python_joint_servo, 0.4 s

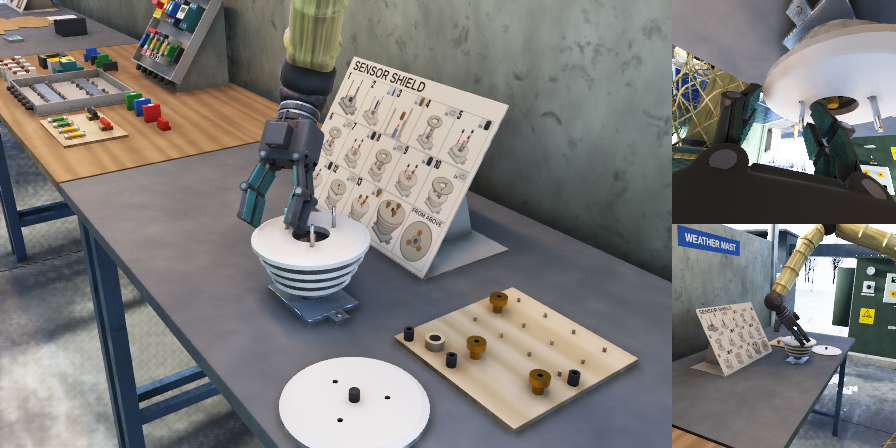R joints 116 25 22 97 -39 -74 27, 611 -281 130, -65 -12 -75, 7 -99 10, 66. Torso joints 774. Camera -137 -812 555, 78 44 -43, 49 -87 0
arm.servo_j([2.023, 0.432, 0.385, 1.691, -0.675, -1.295, 0.470])
arm.gripper.move(0.066)
torso.move(0.774)

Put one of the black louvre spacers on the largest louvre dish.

arm.servo_j([2.029, 0.433, 0.385, 1.695, -0.674, -1.296, 0.470])
arm.gripper.move(0.071)
